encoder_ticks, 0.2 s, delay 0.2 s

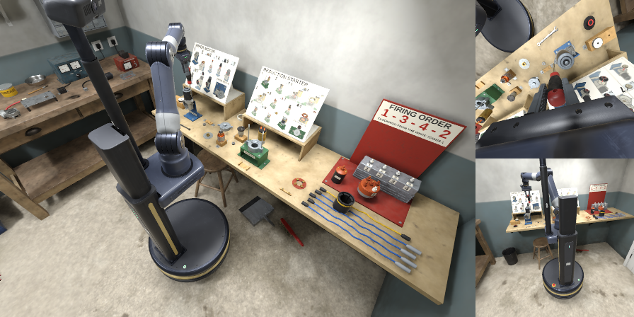R joints -40 31 56 -3 91 -123, 458 318 1188, 7 0 -100, 29 96 2, 31. Torso joints 536. Base. Camera -321 -719 1771, 53 44 -73, 63 -77 0
1597,2396,2681,2019,3082,644,31,536,0,0,2048

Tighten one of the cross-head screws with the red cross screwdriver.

1597,2411,2675,2019,3074,623,22,536,0,0,2048
